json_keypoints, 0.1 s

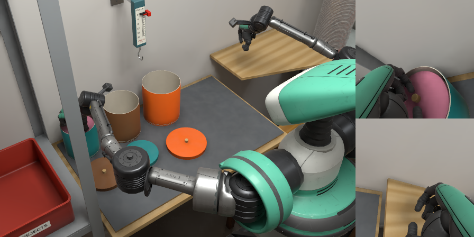R 599 -345 263, 4 -3 -100, 88 -48 5, 11, tips 17 29 106, 18 66 108, 6 43 74, -10 40 66, -22 39 60. L 705 360 129, 5 2 -100, -93 -37 -5, 16, tips 17 -24 106, 18 -66 108, 7 -44 73, -10 -40 62, -21 -39 57. Base. Camera -295 696 1111, 57 -46 -68, -61 -79 3
{"right": {"points": [593.9, -342.5, 382.6, 585.6, -338.1, 261.9, 612.8, -352.9, 263.5], "thumb": [17.4, 28.6, 106.2], "index": [17.8, 65.7, 108.1], "middle": [6.0, 43.5, 74.3], "ring": [-9.6, 39.9, 66.0], "little": [-21.5, 38.7, 59.6]}, "left": {"points": [698.5, 358.1, 249.0, 688.0, 353.8, 128.3, 721.1, 367.1, 130.2], "thumb": [17.0, -24.4, 106.2], "index": [17.7, -66.3, 107.5], "middle": [6.7, -43.9, 72.5], "ring": [-10.2, -40.3, 61.6], "little": [-21.5, -38.6, 57.4]}, "base": [0.0, 0.0, 0.000]}

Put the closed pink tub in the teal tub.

{"right": {"points": [593.8, -342.5, 382.8, 585.6, -338.2, 262.1, 612.6, -352.9, 263.7], "thumb": [17.6, 29.1, 106.3], "index": [17.7, 65.7, 108.1], "middle": [5.7, 43.8, 73.6], "ring": [-9.7, 40.4, 65.8], "little": [-21.2, 39.2, 59.2]}, "left": {"points": [698.4, 358.1, 261.6, 689.0, 354.0, 140.8, 720.7, 366.8, 142.8], "thumb": [17.0, -26.4, 106.2], "index": [17.8, -65.4, 107.6], "middle": [6.7, -44.0, 73.3], "ring": [-10.2, -39.3, 64.6], "little": [-21.5, -38.6, 59.4]}}
